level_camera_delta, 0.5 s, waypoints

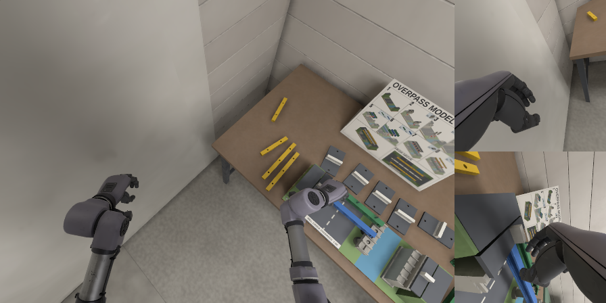R 410 805 123, 58 76 -29, 59 -14 80, 34, tips 15 22 124, 23 72 125, 5 70 125, -11 41 63, -27 39 56. L -329 729 134, 0 100 0, 0 0 -100, 24, tips 15 -27 124, 22 -66 125, 5 -66 125, -11 -40 66, -27 -38 59. Base. Head 0 69. Camera 935, 0 93 36, 100 0 0

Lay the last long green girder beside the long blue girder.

R472461504510470529499t500501500i500499501m500500500r500500502l500499503 L500500500500500500501t500501500i500500500m500500500r500500499l500499500 B500500500 E499500
